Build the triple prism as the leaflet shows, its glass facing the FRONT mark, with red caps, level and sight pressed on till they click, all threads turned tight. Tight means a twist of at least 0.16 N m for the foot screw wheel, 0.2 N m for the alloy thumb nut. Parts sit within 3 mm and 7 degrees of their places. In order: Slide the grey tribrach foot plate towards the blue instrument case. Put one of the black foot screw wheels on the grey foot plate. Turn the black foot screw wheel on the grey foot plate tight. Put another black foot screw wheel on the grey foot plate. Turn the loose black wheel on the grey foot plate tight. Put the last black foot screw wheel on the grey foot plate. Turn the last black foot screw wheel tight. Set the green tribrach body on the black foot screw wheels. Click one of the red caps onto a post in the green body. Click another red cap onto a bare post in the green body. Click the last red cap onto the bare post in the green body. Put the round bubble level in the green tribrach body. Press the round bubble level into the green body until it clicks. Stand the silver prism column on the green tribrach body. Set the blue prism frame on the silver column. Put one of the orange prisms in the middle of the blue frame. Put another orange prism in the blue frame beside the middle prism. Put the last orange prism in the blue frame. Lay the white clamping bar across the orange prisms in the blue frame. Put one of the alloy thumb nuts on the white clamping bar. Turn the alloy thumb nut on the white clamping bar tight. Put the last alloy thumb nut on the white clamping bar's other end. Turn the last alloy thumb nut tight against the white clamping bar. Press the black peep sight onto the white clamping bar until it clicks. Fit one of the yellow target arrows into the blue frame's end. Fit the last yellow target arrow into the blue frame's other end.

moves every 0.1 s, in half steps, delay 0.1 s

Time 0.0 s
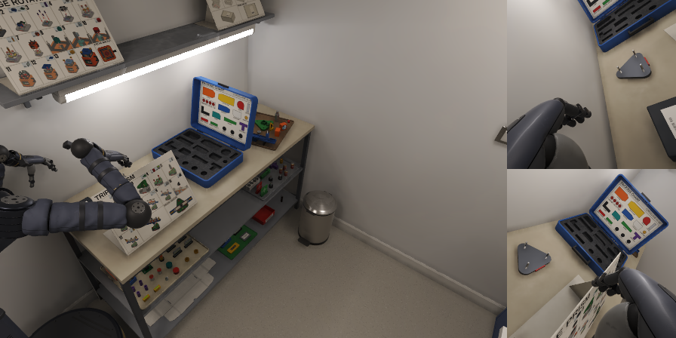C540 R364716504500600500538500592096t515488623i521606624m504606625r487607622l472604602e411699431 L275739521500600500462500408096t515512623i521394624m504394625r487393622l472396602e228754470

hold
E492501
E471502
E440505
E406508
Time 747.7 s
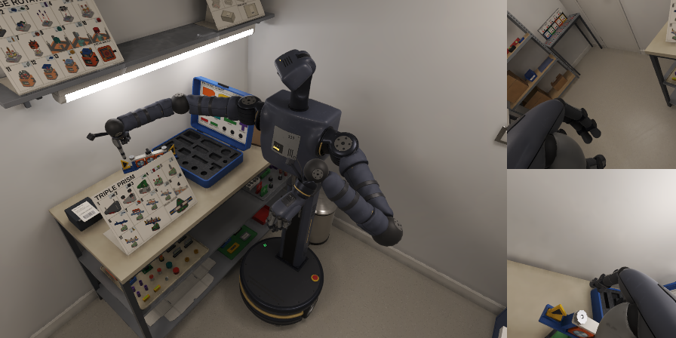C540 R354727558507599508460496591096t515489623i523601626m507606625r490541566l479539559e424677582 L529701423500600500586499552021t515471625i524435625m507435625r490459566l479461560e613698415

R506490497502502500500t500499500e496496496
hold
hold
hold
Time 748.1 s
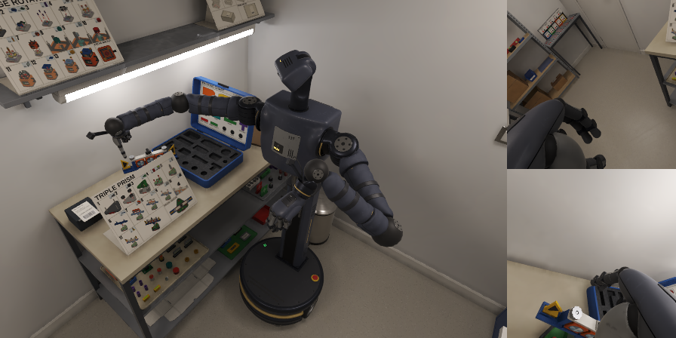C540 R355725557507599509461494592096t515488623i524606624m507607626r490541566l479539559e424677582 L529701423500600500586499552021t515471625i524435625m507435625r490459566l479461560e613698414

hold
hold
hold
hold
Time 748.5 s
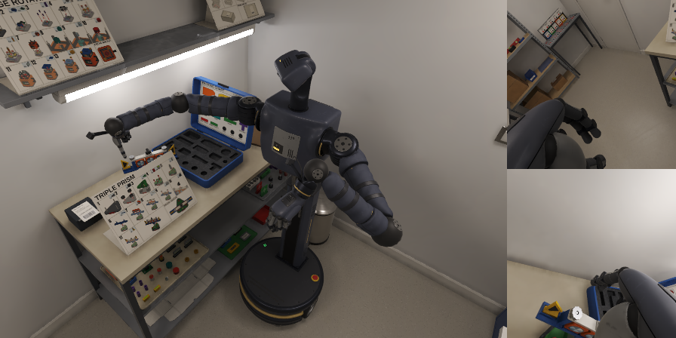C540 R355725557507599509461494592096t515488623i524606624m507607626r490541566l479539559e424677582 L529701423500600500586499552021t515471625i524435625m507435625r490459566l479461560e613698414

hold
hold
hold
hold
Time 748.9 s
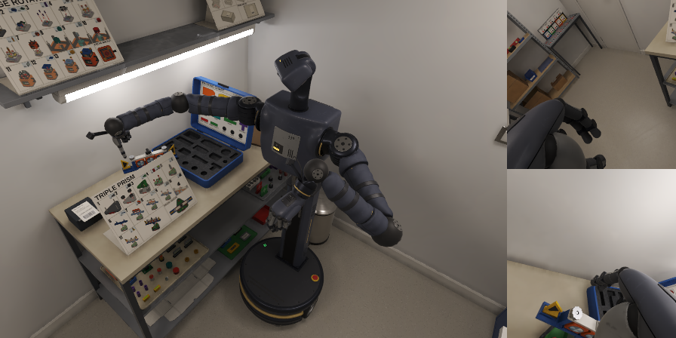C540 R355725557507599509461494592096t515488623i524606624m507607626r490541566l479539559e424677582 L529701423500600500586499552021t515471625i524435625m507435625r490459566l479461560e613698414

done
